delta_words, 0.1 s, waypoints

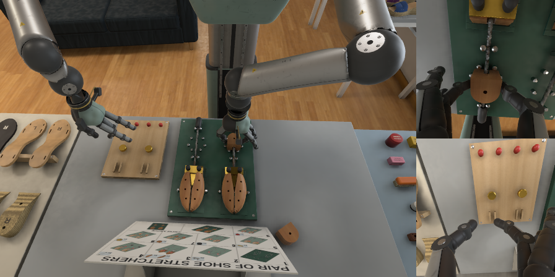R -367 639 462, 0 100 0, 100 0 -5, 30, tips 0 -25 145, 23 103 129, 0 23 147, -23 98 133. L 79 735 496, 0 100 0, -100 0 5, 44, tips 0 31 145, 23 -80 145, 0 -30 146, -23 -78 145. Base. Camera 775, -2 82 57, 100 2 0

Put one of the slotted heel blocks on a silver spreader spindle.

R right 0 tipaway 0 close 1t500501500i500500500m500500500r500503497 L down 5 tipaway 0 close 14t500479493i500500500m500532488r500500500 B500500500
